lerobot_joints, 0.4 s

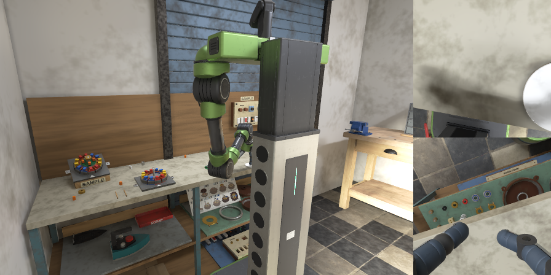R joints 43 -7 138 -35 -106 -136, 267 -479 98, 0 0 -100, 24 97 1, 66, tips 0 -21 146, 12 104 128, -12 21 147. L joints -59 8 110 5 -87 144, 343 -157 35, 23 19 -95, 0 -98 -20, 126, tips 0 75 145, 12 -74 147, -12 -74 147. Torso joints 581. Base. Camera -701 689 519, 85 -48 -23, -50 -87 -1
{"right_j1.pos": 43.0, "right_j2.pos": -6.7, "right_j3.pos": 137.6, "right_j4.pos": -35.4, "right_j5.pos": -105.6, "right_j6.pos": -136.5, "right_grip.pos": 53, "right_thumb_x.pos": 0.0, "right_thumb_y.pos": -21.2, "right_thumb_z.pos": 145.6, "right_index_x.pos": 11.5, "right_index_y.pos": 103.7, "right_index_z.pos": 128.1, "right_middle_x.pos": -11.5, "right_middle_y.pos": 21.0, "right_middle_z.pos": 147.0, "left_j1.pos": -59.2, "left_j2.pos": 7.8, "left_j3.pos": 109.9, "left_j4.pos": 5.2, "left_j5.pos": -87.2, "left_j6.pos": 144.4, "left_grip.pos": 100, "left_thumb_x.pos": 0.0, "left_thumb_y.pos": 74.9, "left_thumb_z.pos": 144.9, "left_index_x.pos": 11.5, "left_index_y.pos": -74.0, "left_index_z.pos": 146.6, "left_middle_x.pos": -11.5, "left_middle_y.pos": -74.2, "left_middle_z.pos": 146.8, "t1.pos": 581.0, "forward.pos": 0.0, "left.pos": 0.0, "turn_left.pos": 0.0}

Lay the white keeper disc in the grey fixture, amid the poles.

{"right_j1.pos": 43.1, "right_j2.pos": -6.6, "right_j3.pos": 137.6, "right_j4.pos": -35.4, "right_j5.pos": -105.6, "right_j6.pos": -136.5, "right_grip.pos": 52, "right_thumb_x.pos": 0.0, "right_thumb_y.pos": -21.4, "right_thumb_z.pos": 145.8, "right_index_x.pos": 11.5, "right_index_y.pos": 104.0, "right_index_z.pos": 128.4, "right_middle_x.pos": -11.5, "right_middle_y.pos": 20.9, "right_middle_z.pos": 147.0, "left_j1.pos": -62.9, "left_j2.pos": 9.3, "left_j3.pos": 108.1, "left_j4.pos": 3.5, "left_j5.pos": -87.5, "left_j6.pos": 147.5, "left_grip.pos": 100, "left_thumb_x.pos": 0.0, "left_thumb_y.pos": 75.2, "left_thumb_z.pos": 145.1, "left_index_x.pos": 11.5, "left_index_y.pos": -73.9, "left_index_z.pos": 146.7, "left_middle_x.pos": -11.5, "left_middle_y.pos": -74.1, "left_middle_z.pos": 146.9, "t1.pos": 580.8, "forward.pos": -0.1, "left.pos": 0.2, "turn_left.pos": 0.0}
